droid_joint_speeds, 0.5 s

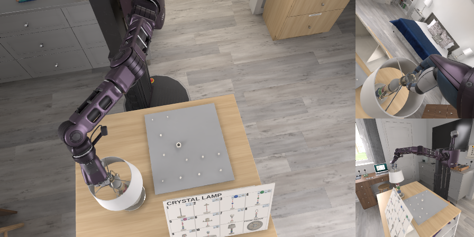R joints 157 66 53 45 -91 -71 -68, 49 -773 415, 1 1 -100, 54 -84 0, 12, tips 12 21 104, 13 56 105, 5 36 62, -8 34 55, -18 33 49. Torso joints 723. Base. Camera 324 -924 1248, -8 42 -91, 99 12 -3

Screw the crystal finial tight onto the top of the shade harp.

[-1.20, -0.24, 0.47, 0.34, -0.46, 0.40, 2.22, 1.00, 0.005, 0.008, -0.003, 0.002, -0.009, -0.005, 0.000, 0.000, -0.007, -0.002, 0.000, -0.006, 0.002, 0.000, -0.003, 0.001, 0.000, 0.000, 0.000]
